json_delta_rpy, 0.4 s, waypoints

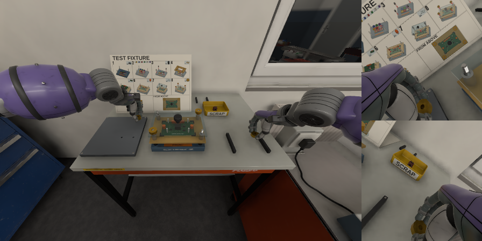R 536 -301 57, 0 0 -100, 100 0 0, 21, tips 16 29 124, 24 64 125, 6 65 125, -10 40 63. L 627 196 69, 0 0 -100, -100 2 0, 22, tips 15 -29 124, 24 -65 125, 7 -66 125, -10 -40 60. Base. Head 0 40. Camera 200 0 409, 76 0 -65, 0 -100 0

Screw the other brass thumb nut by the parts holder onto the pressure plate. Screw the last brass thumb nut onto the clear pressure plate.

{"right": {"position": {"x": -7.6, "y": 53.5, "z": 67.4}, "rotation": {"roll": 0.1, "pitch": 0.1, "yaw": -1.7}, "grip": 0.07, "thumb": {"thumb_x": 1.4, "thumb_y": 15.3, "thumb_z": -4.5}, "index": {"index_x": -1.4, "index_y": -7.9, "index_z": -2.2}, "middle": {"middle_x": -0.2, "middle_y": -9.0, "middle_z": -3.1}, "ring": {"ring_x": 0.0, "ring_y": 0.5, "ring_z": -4.3}}, "left": {"position": {"x": -3.9, "y": -53.5, "z": 57.3}, "rotation": {"roll": 0.0, "pitch": 0.1, "yaw": -2.7}, "grip": 0.07, "thumb": {"thumb_x": 2.1, "thumb_y": -16.2, "thumb_z": -4.4}, "index": {"index_x": -1.3, "index_y": 8.8, "index_z": -2.7}, "middle": {"middle_x": -1.0, "middle_y": 8.0, "middle_z": -2.0}, "ring": {"ring_x": 0.0, "ring_y": -1.0, "ring_z": -2.4}}, "base": {"forward": -0.2, "left": 0.1, "turn_left": 0.0}}
